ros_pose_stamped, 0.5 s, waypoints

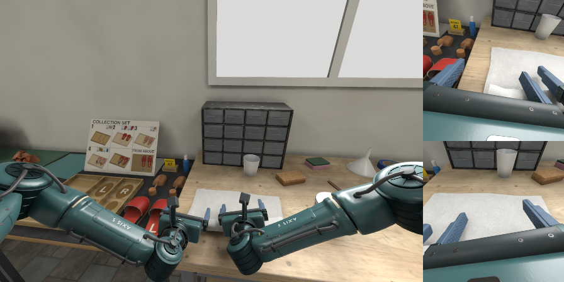R 555 -29 42, 95 -2 -32, 7 -97 24, 110. L 522 140 39, 95 0 -31, -3 -99 -10, 109. Base. Camera 120 13 465, 91 12 -40, 14 -99 0
right_pose: {position: {x: 0.5547, y: -0.0295, z: 0.0415}, orientation: {x: 0.807, y: 0.099, z: 0.577, w: 0.080}}
right_gripper: {position: 0.1098}
left_pose: {position: {x: 0.5224, y: 0.1396, z: 0.0388}, orientation: {x: -0.809, y: 0.042, z: -0.586, w: 0.030}}
left_gripper: {position: 0.1095}
base: {forward: 0.0000, left: 0.0000, turn_left: 0.000}

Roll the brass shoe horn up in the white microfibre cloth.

right_pose: {position: {x: 0.5296, y: -0.0290, z: 0.0499}, orientation: {x: 0.806, y: 0.100, z: 0.578, w: 0.083}}
left_pose: {position: {x: 0.5647, y: 0.1402, z: 0.0265}, orientation: {x: -0.812, y: 0.054, z: -0.580, w: 0.041}}
left_gripper: {position: 0.1100}
base: {forward: 0.0001, left: -0.0002, turn_left: 0.000}
